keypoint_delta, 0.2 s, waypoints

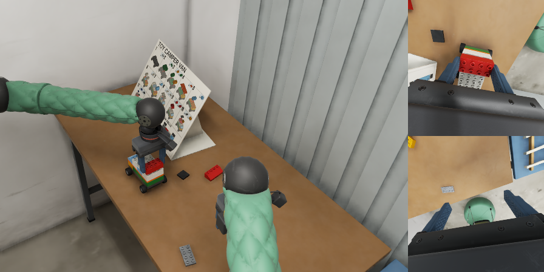R 106 737 499, 0 100 0, 46 0 -89, 110. L -120 885 888, 0 100 0, -79 0 -61, 62. Base. Camera 993, 3 65 76, 100 -5 0

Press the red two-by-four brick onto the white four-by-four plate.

R500500500 L501503501508499506493500495 B500500500
